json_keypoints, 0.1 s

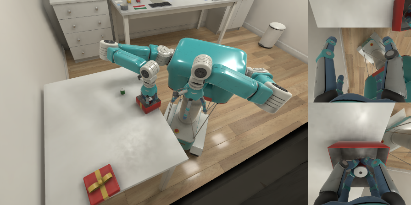R 374 -248 776, -1 0 -100, -19 98 0, 11, tips 0 -9 123, 12 0 123, 0 15 123, -12 0 123. L 418 -36 888, 0 0 -100, 0 -100 0, 126, tips 0 73 123, 73 0 123, 0 -73 123, -73 0 123. Camera 903 -53 1432, -62 -19 -77, -35 94 5
{"right": {"points": [374.9, -247.3, 895.9, 377.1, -262.8, 775.9, 371.0, -232.3, 775.8], "thumb": [0.0, -9.0, 122.9], "index": [11.7, 0.0, 122.7], "middle": [0.0, 15.5, 123.0], "ring": [-12.5, 0.0, 122.9]}, "left": {"points": [418.2, -35.6, 1007.7, 417.8, -108.7, 887.8, 417.9, 37.4, 887.7], "thumb": [0.0, 72.7, 123.1], "index": [72.8, 0.0, 123.1], "middle": [0.0, -72.8, 123.1], "ring": [-72.8, 0.0, 123.1]}}

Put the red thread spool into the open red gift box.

{"right": {"points": [374.6, -247.3, 890.5, 375.8, -257.4, 770.5, 371.9, -237.8, 770.5], "thumb": [0.0, 2.8, 116.0], "index": [-0.4, 2.0, 116.5], "middle": [1.0, -3.4, 112.1], "ring": [2.5, 2.0, 113.9]}, "left": {"points": [418.3, -35.6, 1007.7, 417.9, -108.7, 887.7, 418.0, 37.4, 887.7]}}
